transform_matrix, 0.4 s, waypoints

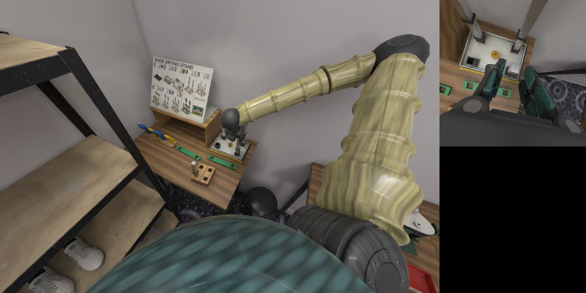R 596 -356 190, 29 -37 -88, -79 -61 0, 38. Base. Head -25 48. Camera 121 -34 754, 61 -28 -74, -41 -91 0
matrix: 0.541 -0.789 0.293 0.596 -0.695 -0.615 -0.372 -0.356 0.474 -0.002 -0.881 0.190; gripper: 0.038
base: 0.000 0.000 0.000
head: -0.428 0.839

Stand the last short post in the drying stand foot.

matrix: 0.574 -0.757 0.313 0.562 -0.672 -0.653 -0.349 -0.207 0.469 -0.010 -0.883 0.238; gripper: 0.042
head: -0.426 0.839
